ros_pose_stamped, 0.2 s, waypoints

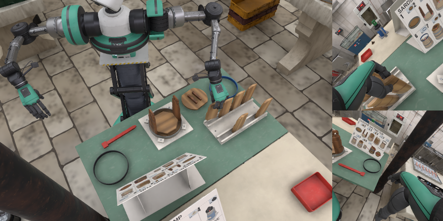R 371 -369 300, -7 15 -99, 91 42 0, 96, tips 15 -12 123, 21 106 124, 4 106 125, -13 107 122, -28 104 102. L 368 481 202, -4 -1 -100, -94 -33 4, 9, tips 15 -35 124, 24 -59 126, 6 -59 125, -10 -41 58, -22 -41 53. Base. Camera 1087 218 1287, -54 0 -84, 6 100 -3
right_pose: {position: {x: 0.3710, y: -0.3691, z: 0.2998}, orientation: {x: -0.535, y: -0.841, z: -0.047, w: 0.070}}
right_gripper: {position: 0.0960}
right_thumb: {thumb_x: 0.0149, thumb_y: -0.0121, thumb_z: 0.1231}
right_index: {index_x: 0.0211, index_y: 0.1057, index_z: 0.1242}
right_middle: {middle_x: 0.0040, middle_y: 0.1063, middle_z: 0.1253}
right_ring: {ring_x: -0.0125, ring_y: 0.1067, ring_z: 0.1216}
right_little: {little_x: -0.0282, little_y: 0.1044, little_z: 0.1022}
left_pose: {position: {x: 0.3683, y: 0.4812, z: 0.2023}, orientation: {x: 0.816, y: -0.577, z: -0.012, w: 0.014}}
left_gripper: {position: 0.0092}
left_thumb: {thumb_x: 0.0149, thumb_y: -0.0347, thumb_z: 0.1240}
left_index: {index_x: 0.0241, index_y: -0.0586, index_z: 0.1255}
left_middle: {middle_x: 0.0064, middle_y: -0.0593, middle_z: 0.1252}
left_ring: {ring_x: -0.0097, ring_y: -0.0410, ring_z: 0.0580}
left_little: {little_x: -0.0216, little_y: -0.0406, little_z: 0.0530}
base: {forward: 0.0000, left: 0.0000, turn_left: 0.000}

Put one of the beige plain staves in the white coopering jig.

right_pose: {position: {x: 0.3712, y: -0.3691, z: 0.2997}, orientation: {x: -0.535, y: -0.841, z: -0.047, w: 0.070}}
right_thumb: {thumb_x: 0.0149, thumb_y: -0.0120, thumb_z: 0.1231}
left_pose: {position: {x: 0.3755, y: 0.4634, z: 0.2161}, orientation: {x: 0.722, y: -0.692, z: -0.014, w: 0.012}}
left_gripper: {position: 0.0000}
left_thumb: {thumb_x: 0.0162, thumb_y: -0.0475, thumb_z: 0.1198}
left_index: {index_x: 0.0228, index_y: -0.0518, index_z: 0.1234}
left_middle: {middle_x: 0.0057, middle_y: -0.0540, middle_z: 0.1224}
left_ring: {ring_x: -0.0097, ring_y: -0.0421, ring_z: 0.0560}
left_little: {little_x: -0.0215, little_y: -0.0416, little_z: 0.0510}
base: {forward: 0.0000, left: -0.0001, turn_left: 0.000}
